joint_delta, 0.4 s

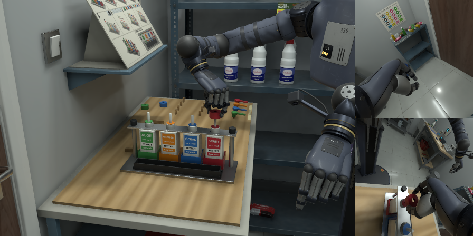R joints 63 39 -64 97 105 -85 -66, 454 -107 204, 0 1 -100, -48 88 1, 20, tips 15 21 125, 15 68 125, 7 45 63, -11 42 56, -22 42 51. L joints 78 81 -94 124 31 -71 107, 499 410 202, 24 -5 -97, -69 -71 -14, 0, tips 15 -37 124, 17 -57 126, 6 -44 74, -10 -40 66, -21 -39 60. Torso joints 782. Base. Camera 915 931 610, -29 -89 -35, -95 31 -1

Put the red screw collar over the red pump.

R482499494494486513486485t501516497i502486496m500500500r500500500l500500500 L500500500500500500500501t500500500i500500500m500500500l501500500
